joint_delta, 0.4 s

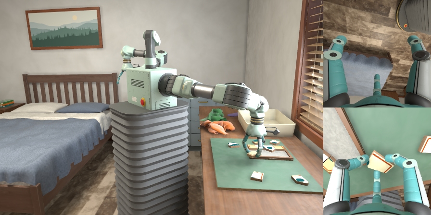R joints 66 93 -85 117 -122 86 1, 304 -501 67, 0 0 -100, -100 2 0, 42, tips 0 -30 146, 26 14 146, -25 14 147. L joints 109 22 67 110 26 121 91, 165 587 323, 0 0 -100, 0 -100 0, 142, tips 0 82 147, 71 -41 147, -71 -41 147. Torso joints 368. Base. Camera -708 -1206 584, 54 81 -23, 83 -56 -3

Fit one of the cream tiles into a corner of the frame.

R502380537410472553852485t500504499i493497498m507496498 L502501499501500499498500 B500500500
